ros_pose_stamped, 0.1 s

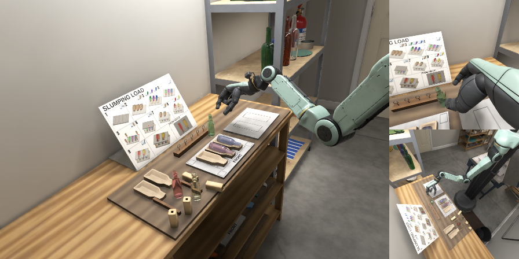R 722 -237 135, 39 55 -73, 83 -56 2, 28, tips 19 24 149, 20 89 150, 8 52 89, -14 48 80. Base. Camera 219 786 697, 47 -73 -50, -86 -49 -10
pose: {position: {x: 0.7216, y: -0.2369, z: 0.1349}, orientation: {x: -0.822, y: -0.438, z: -0.326, w: 0.163}}
gripper: {position: 0.0277}
thumb: {thumb_x: 0.0190, thumb_y: 0.0237, thumb_z: 0.1488}
index: {index_x: 0.0197, index_y: 0.0888, index_z: 0.1503}
middle: {middle_x: 0.0078, middle_y: 0.0523, middle_z: 0.0894}
ring: {ring_x: -0.0136, ring_y: 0.0485, ring_z: 0.0796}
base: {forward: 0.0000, left: 0.0000, turn_left: 0.000}

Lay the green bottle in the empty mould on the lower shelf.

pose: {position: {x: 0.7231, y: -0.2405, z: 0.1237}, orientation: {x: -0.825, y: -0.418, z: -0.345, w: 0.160}}
gripper: {position: 0.0276}
thumb: {thumb_x: 0.0191, thumb_y: 0.0235, thumb_z: 0.1488}
index: {index_x: 0.0196, index_y: 0.0888, index_z: 0.1502}
middle: {middle_x: 0.0077, middle_y: 0.0523, middle_z: 0.0895}
ring: {ring_x: -0.0136, ring_y: 0.0480, ring_z: 0.0793}
